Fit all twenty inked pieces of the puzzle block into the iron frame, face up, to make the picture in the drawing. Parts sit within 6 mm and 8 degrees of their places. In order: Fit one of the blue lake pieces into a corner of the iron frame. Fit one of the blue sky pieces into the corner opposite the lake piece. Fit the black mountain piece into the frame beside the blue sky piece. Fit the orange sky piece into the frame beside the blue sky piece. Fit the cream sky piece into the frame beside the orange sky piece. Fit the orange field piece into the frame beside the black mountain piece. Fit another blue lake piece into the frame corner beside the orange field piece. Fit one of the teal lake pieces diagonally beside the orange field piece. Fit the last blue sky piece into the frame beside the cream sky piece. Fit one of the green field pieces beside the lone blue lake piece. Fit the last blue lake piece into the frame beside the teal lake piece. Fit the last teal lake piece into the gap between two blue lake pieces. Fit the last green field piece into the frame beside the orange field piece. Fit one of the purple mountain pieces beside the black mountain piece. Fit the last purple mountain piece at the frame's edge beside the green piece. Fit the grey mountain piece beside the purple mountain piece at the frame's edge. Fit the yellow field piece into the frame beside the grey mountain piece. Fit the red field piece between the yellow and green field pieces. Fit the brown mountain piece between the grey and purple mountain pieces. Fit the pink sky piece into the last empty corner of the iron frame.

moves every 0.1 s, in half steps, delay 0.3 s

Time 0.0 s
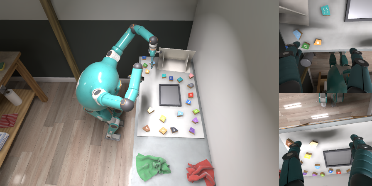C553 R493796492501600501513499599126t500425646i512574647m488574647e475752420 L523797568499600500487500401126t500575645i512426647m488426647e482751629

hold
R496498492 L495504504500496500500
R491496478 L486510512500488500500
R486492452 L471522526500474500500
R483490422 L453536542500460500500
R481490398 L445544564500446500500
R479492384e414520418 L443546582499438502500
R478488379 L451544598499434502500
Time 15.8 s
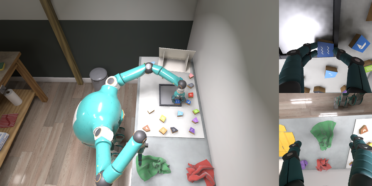C553 R496785353500600501504499600126t500425646i512574647m488574647e449762307 L577840485499600500599501485038t500528645i512473646m488472646e514770521

Lt500503500i500497500m500497500
hold
Lt500502500i500498500
Li500498500
hold
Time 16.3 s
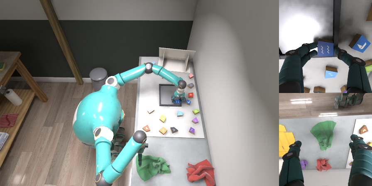C553 R496785353500600501504499600126t500425646i512574647m488574647e449762307 L577840485499600499599501485047t500533645i512469646m488468646e514770521

hold
L500478500
L501458496
L503450472500504500500
L505454444500506500500t500504500i500496500m500496500
L509472412500508500500
L511492396503508500500t500503500
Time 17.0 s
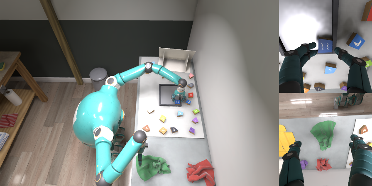C553 R496785353500600501504499600126t500425646i512574647m488574647e449762307 L578831481499600499599501484048t500533645i512468646m488468646e513767519

L509512402503508500500
L508524423500506500500
L505528454498504499500
L502522477498504499500
L502512491
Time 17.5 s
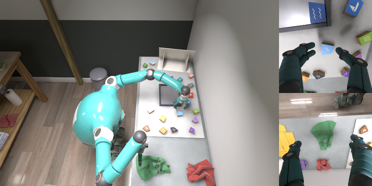C553 R496785353500600501504499600126t500425646i512574647m488574647e449762307 L580832459499600501597501477054t500536645i512465646m488465646e517770499

hold
hold
hold
hold
hold
L500512500
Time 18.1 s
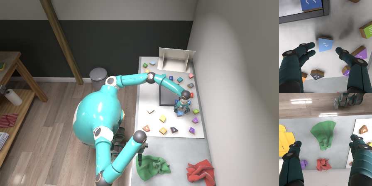C553 R496785353500600501504499600126t500425646i512574647m488574647e449762307 L580835455499600500597501476054t500536645i512465646m488465646e518772496

L500524500
L499530502
L500528500t500496500i500504500m500504500
L500522500t500489500i500511500m500511500
L500514500t500495499i500503500m500503500
Lt500498500i500502500m500502500
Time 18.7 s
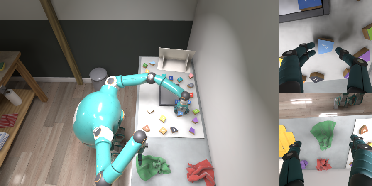C553 R497785353500600501504499600126t500425646i512574647m488574647e449762307 L580840456499600500597501476054t500536645i512465646m488465646e518775497

Lt500501500m500505500
Lm500505500
hold
Lt500495499i500503499
Lt500487497i500509498m500507498
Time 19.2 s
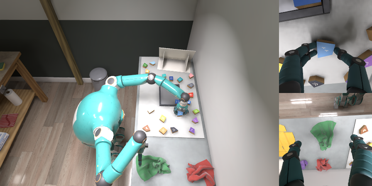C553 R496785353500600501504499600126t500425646i512574647m488574647e449762307 L580842456499600500597501476043t500531645i512470646m488472647e519776497

Lt500481494i500514497m500512496
Lt500481494i500514497m500514495
Lt500481494i500515497m500516495
hold
Lm500515496
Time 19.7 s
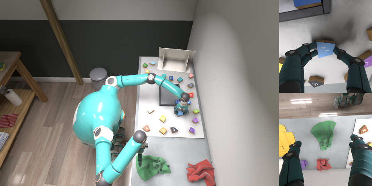C553 R496785353500600501504499600126t500425646i512574647m488574647e449762307 L580842456499600500597501476038t500528645i512472646m488474646e519776497

hold
L500498500
L500484500
L498468503500498500500
L492452521501484498500
L480446543503468500500
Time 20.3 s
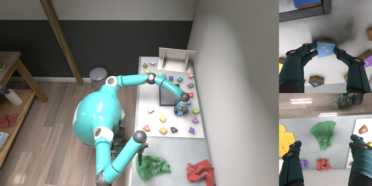C553 R497785353500600501504499600126t500425646i512574647m488574647e449762307 L580841456499600500597501476038t500528645i512472646m488474646e519775497

L470450573502446501500e474444575
L459464594500430500500
L454478608500422500500
L452490611500422500500
L452496611500422500500
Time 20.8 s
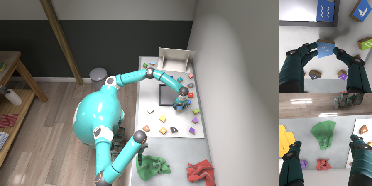C553 R497785353500600501504499600126t500425646i512574647m488574647e449762307 L575829468500600501600500507038t500528645i512472646m488474646e513763513

L452498611499422502500
L452502611499422502500e440484583
L452504611500422500500e438488576
L452508607500422500500e437496570
L453514602499426502500
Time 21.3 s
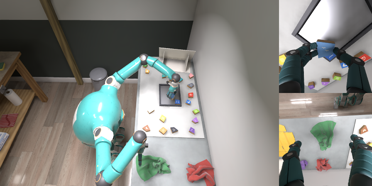C553 R496785353500600501504499600126t500425646i512574647m488574647e449762307 L562827498499600501569500572038t500528645i512472646m488474646e499756540

L461518586499438502500
L470522567502450501500
L480518543502466501500e477518528
L490514527500478500500e484518521
L495508514
